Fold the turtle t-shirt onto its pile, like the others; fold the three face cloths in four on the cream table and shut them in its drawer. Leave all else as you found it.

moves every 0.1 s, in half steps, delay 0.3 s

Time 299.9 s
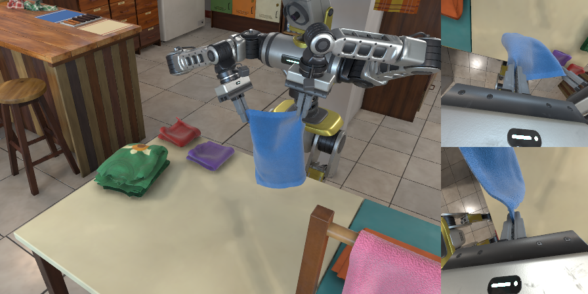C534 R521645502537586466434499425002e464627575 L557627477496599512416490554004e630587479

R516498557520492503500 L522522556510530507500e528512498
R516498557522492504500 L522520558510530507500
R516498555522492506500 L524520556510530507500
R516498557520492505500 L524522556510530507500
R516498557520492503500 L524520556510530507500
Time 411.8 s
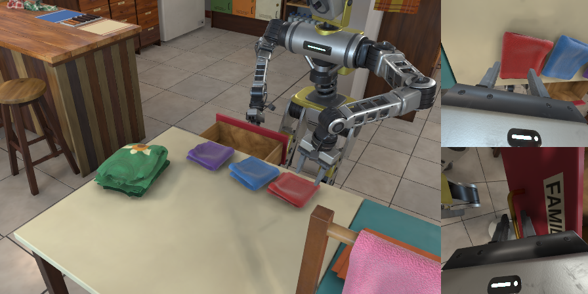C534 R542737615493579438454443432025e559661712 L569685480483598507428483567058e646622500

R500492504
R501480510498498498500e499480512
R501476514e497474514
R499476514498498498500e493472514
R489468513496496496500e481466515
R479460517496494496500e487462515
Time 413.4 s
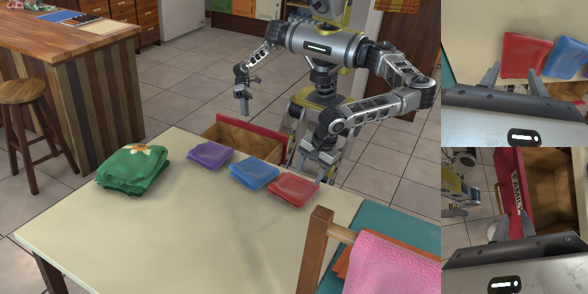C534 R529708626510573432456442432025e574655714 L569685480483598507428483567058e646622500

R459480451502512502500e466564466
R457488433506516506500e444556468
R455488431505518508500
R455488431503518508500
R457488431504518506500e420530468
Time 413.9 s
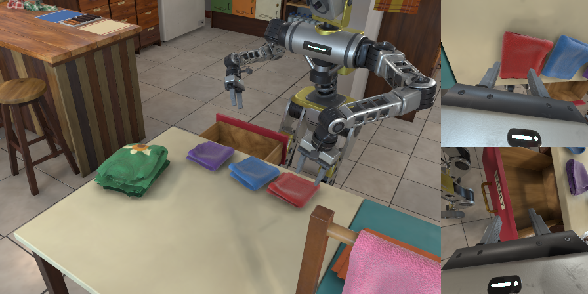C534 R519699620507572431453442434057e567668707 L569685480483598507428483567058e646622500

R457488431504518506500e416524464
R458488435503518508500
R471492458504512506500
R489496485
R500500498
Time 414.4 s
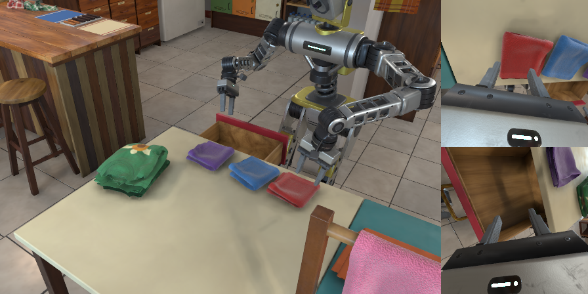C534 R506696601490575435446441440057e545677697 L569685480483598507428483567058e646622500

hold
R500500498500502500500
R495496482502510494500
R493492457505520488500
R490490445509524485500
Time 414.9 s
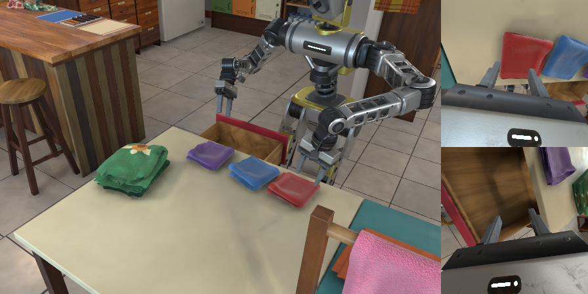C534 R505696599488576436445441441057e542678695 L569685480483598507428483567058e646622500

R490488443509526485500
R490488445509526485500
R490488445507526484500e460520407
R490488443507526484500e466514407
R492488443507524484500e456494419
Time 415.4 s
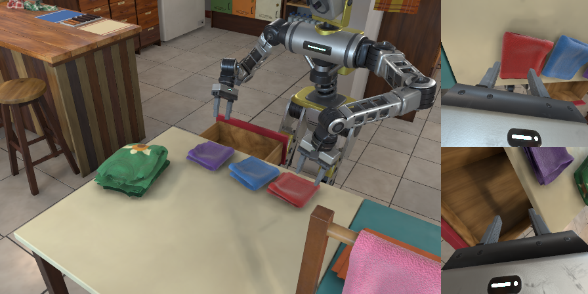C534 R502693585485582445426454451057e528684675 L569685480483598507428483567058e646622500

R492486445509524485500e445478430
R492488445509526485500e446470434
R492488443507526484500e452466435
R492488445507526484500e460466435
R496490450507528488500e470470438
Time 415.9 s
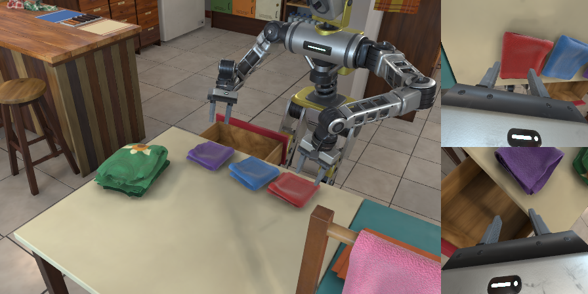C534 R500690569485588455410469469057e515681653 L569685480483598507428483567058e646622500

R499494456509530493500e480472442
R501496458508530497500e486474443
R503496458508530497500e490474443
R505496458508530497500e492472441
R505496458508530497500e494470441
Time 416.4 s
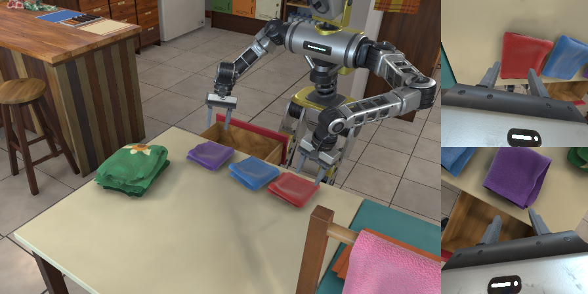C534 R498688556483593467402480493057e507673636 L569685480483598507428483567058e646622500

R503496458508530497500e496468442
R503496458508530495500e500466442
R505496458508530495500e504464442
R505496460510530497500e508462442
R505496460510530497500e510460443
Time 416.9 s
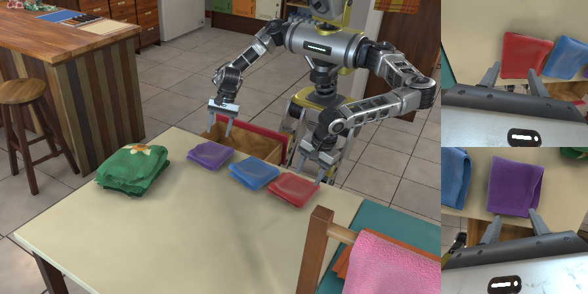C534 R499687544479596481404483521057e506664620 L569685480483598507428483567058e646622500

R505496458508530497500e512456445
R507496458508530497500e518456445
R507494458508530497500e524454446
R504496472504520498500e516470465
Re505490488
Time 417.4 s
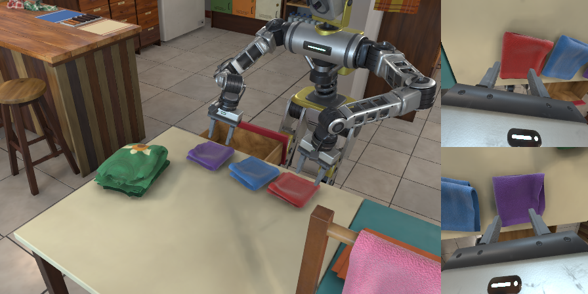C534 R501686532479598497413483547057e509653603 L569685480483598507428483567058e646622500

hold
hold
R502518500502500498500e498498502
R502538502504502498500e498500502
R500544504504504498500e502506502
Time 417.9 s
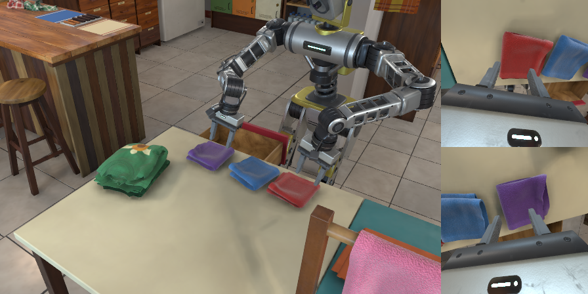C534 R501685529480598500417483554057e511649599 L569685480483598507428483567058e646622500

R502542502
R502534500502500498500
R500526500
R500522500
R502522500
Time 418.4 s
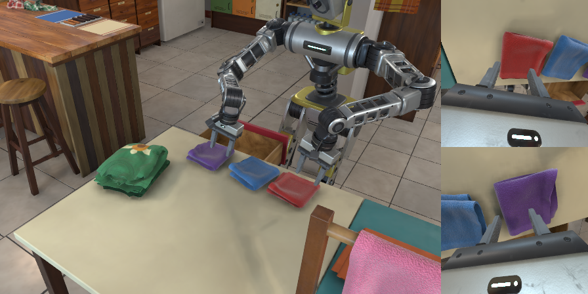C534 R501696529482598504418483555057e512650599 L569685480483598507428483567058e646622500

R500520500
R500518500
R500512500
hold
hold
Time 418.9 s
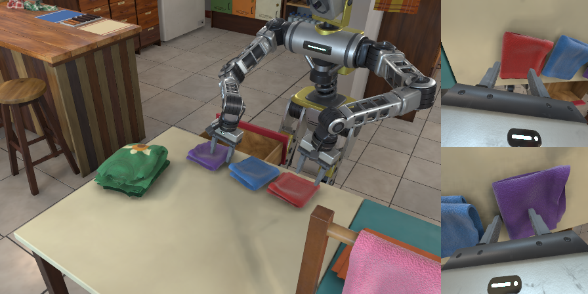C534 R501701529482598504418483555057e513652599 L569685480483598507428483567058e646622500

hold
R500504500
R500506500
R500506500
R500506500
R498506500
R498504502500500500496
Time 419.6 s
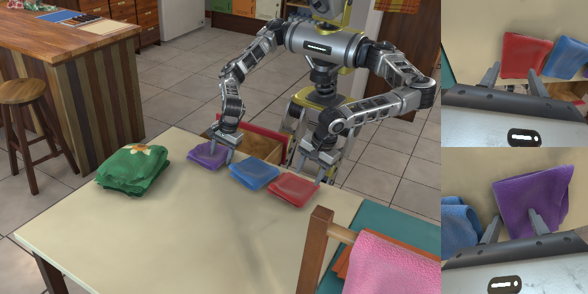C534 R501703529482598504418483555057e513653599 L569685480483598507428483567058e646622500

R498504502
R496506502500500500497
R496506502
R496506504500500498494
R494506504
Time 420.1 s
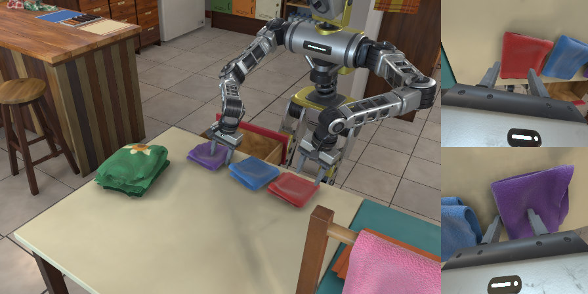C534 R501703530481598504418482554051e513653599 L569685480483598507428483567058e646622500

R496506504498502500497
R494506504
R494508504500500498496
R494508506
R494508504500500498496
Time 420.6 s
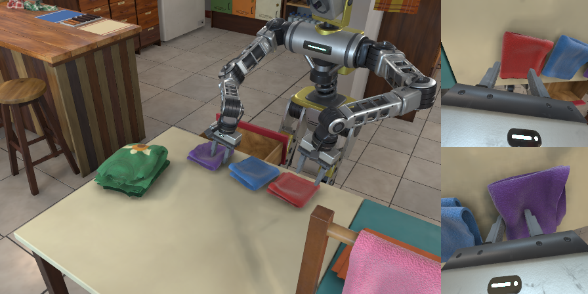C534 R500703530481598504418482555042e512653600 L569685480483598507428483567058e646622500

R494506506
R494506504500500500496
R494508504
R494506504500502498496
hold
